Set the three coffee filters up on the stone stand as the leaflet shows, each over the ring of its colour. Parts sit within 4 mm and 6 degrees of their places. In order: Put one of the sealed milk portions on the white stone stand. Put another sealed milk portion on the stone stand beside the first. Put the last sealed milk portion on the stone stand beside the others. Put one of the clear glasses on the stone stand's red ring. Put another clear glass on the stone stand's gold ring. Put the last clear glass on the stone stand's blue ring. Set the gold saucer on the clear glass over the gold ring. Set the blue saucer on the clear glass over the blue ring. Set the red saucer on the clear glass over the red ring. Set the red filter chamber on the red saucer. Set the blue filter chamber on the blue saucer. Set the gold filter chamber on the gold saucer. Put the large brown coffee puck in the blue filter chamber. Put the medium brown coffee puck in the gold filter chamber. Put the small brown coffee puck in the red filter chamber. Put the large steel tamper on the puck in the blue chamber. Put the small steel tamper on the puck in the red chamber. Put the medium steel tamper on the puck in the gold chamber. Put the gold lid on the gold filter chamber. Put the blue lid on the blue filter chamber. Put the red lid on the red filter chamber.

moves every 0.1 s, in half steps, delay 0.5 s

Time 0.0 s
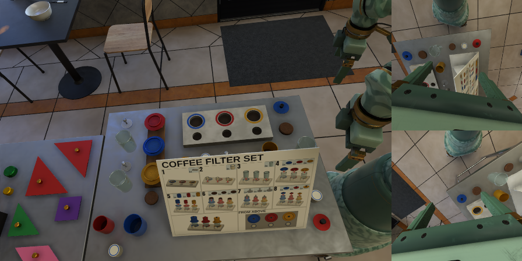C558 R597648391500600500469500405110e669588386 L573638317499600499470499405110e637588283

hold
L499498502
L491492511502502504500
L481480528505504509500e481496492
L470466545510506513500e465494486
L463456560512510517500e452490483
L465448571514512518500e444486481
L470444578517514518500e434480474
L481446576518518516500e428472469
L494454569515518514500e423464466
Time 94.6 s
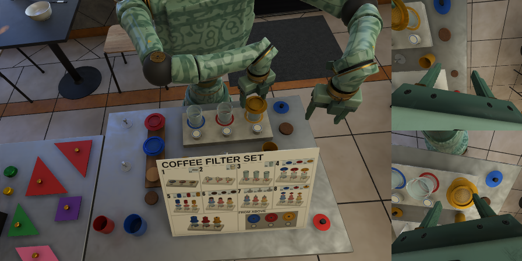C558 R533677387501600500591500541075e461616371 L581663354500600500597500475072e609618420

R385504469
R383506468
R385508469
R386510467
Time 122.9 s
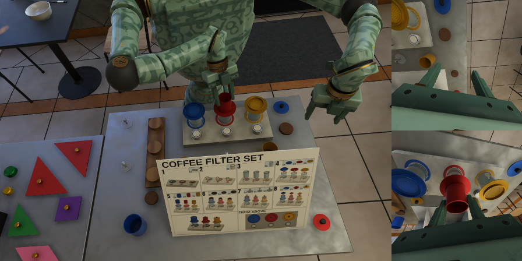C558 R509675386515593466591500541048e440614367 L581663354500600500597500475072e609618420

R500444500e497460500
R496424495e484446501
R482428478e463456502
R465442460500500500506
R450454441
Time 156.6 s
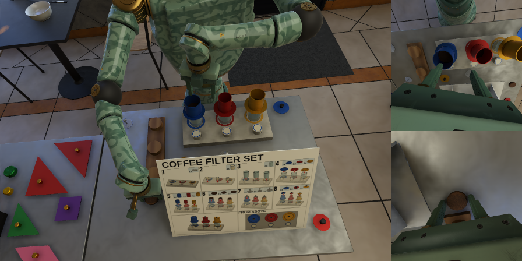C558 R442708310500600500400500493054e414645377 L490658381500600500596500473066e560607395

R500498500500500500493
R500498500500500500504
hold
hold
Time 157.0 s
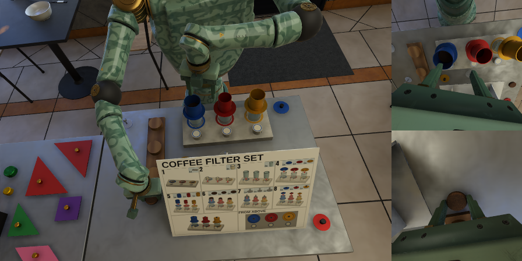C558 R442708310500600500400500493047e413645377 L490658381500600500596500473066e560607395

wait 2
R502486501
R499470504
R491448515
R482432529
R473424548501502498500
R468424564
R472424575503502500500
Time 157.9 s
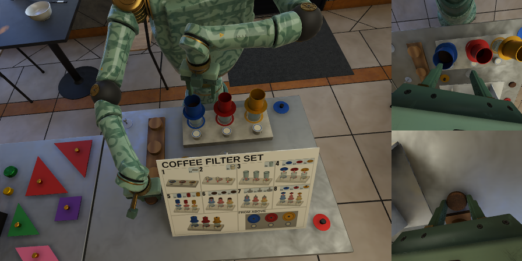C558 R442707310500600500400500493047e413644377 L490658381500600500596500473066e560607395

R480424578503502500500
R490426578
R499426580504504498500
R511426580
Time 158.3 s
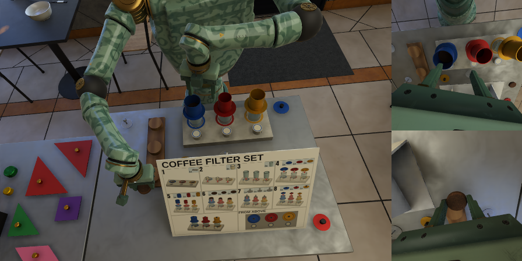C558 R437692317500600499400500493047e402641379 L490658381500600500596500473066e560607395

R523428578
R538434575504502501500
R548436572503504500500
R555442566
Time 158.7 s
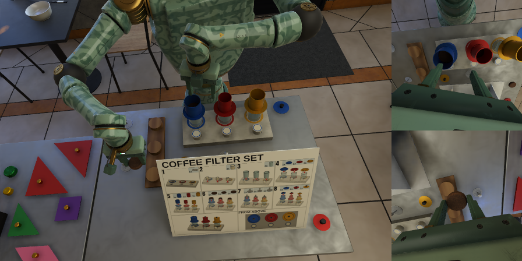C558 R434677333500600498400500495047e387633387 L490658381500600500596500473066e561607395

R555452556503502500500
R545466540
R529478525
R516490512
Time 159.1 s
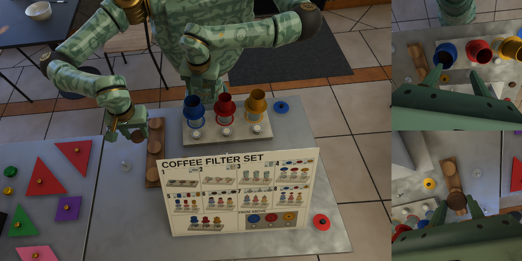C558 R439662349500600499400500497047e380624390 L490658381500600500596500473066e560607395

hold
hold
hold
R499498502 B500503496
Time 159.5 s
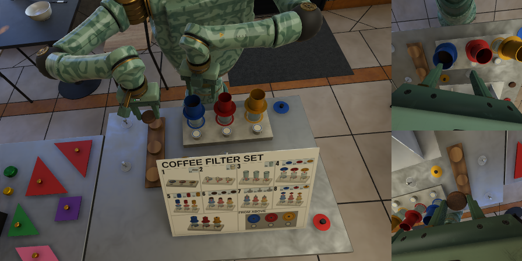C558 R449653360500600500400500498047e383618386 L490658381500600500596500473066e560607395

B500513486
B500526473
B499539461
B500548452
B500553446
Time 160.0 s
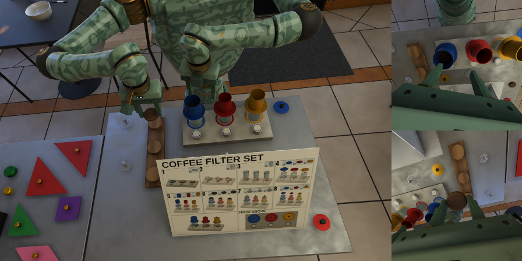C558 R450653360500600500400500498047e384617385 L490658381500600500596500473066e560607395

B500553444
B500550448
B500544455
L500500500 B500533466
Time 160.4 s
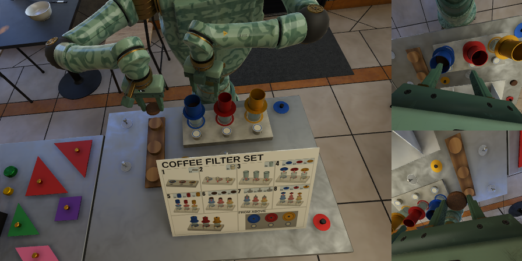C558 R452653367500600500400500507047e388617395 L494658385500600500593500464066e564607393

B500520480
hold
hold
hold
